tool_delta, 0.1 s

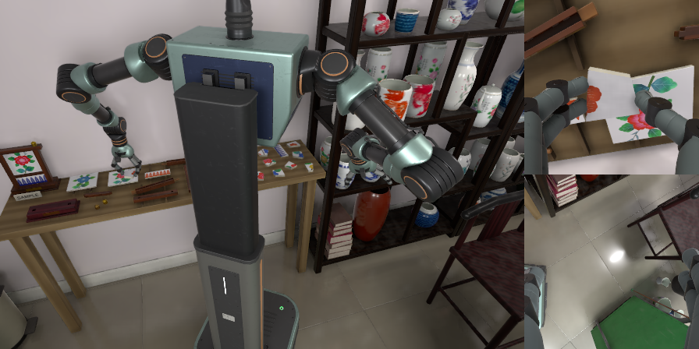R 379 737 946, 40 87 29, 91 -35 -22, 126, tips 0 -75 146, 12 74 147, -12 74 147. L -593 869 1186, 0 100 0, -100 0 -2, 43, tips 0 30 145, 12 -29 147, -12 -30 147. Base. Camera 946, 0 60 80, 100 0 0

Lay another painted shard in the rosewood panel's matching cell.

R501502502500500500500 L499498499500500500485t500490497i500506498m500508498 B532449503
